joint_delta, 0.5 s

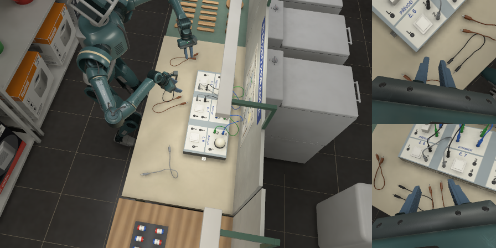R joints 72 58 -74 125 -119 62 36, 475 -147 198, 52 35 -78, 56 -83 -1, 60. L joints 93 41 -96 102 -90 64 4, 503 102 184, 21 -31 -93, -84 -54 -1, 23. Torso joints 408. Base. Camera 642 -1106 1572, -5 47 -88, 99 16 3

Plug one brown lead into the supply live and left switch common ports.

R468424469505378449558500 L531428441345521706046500 T498 B500500500
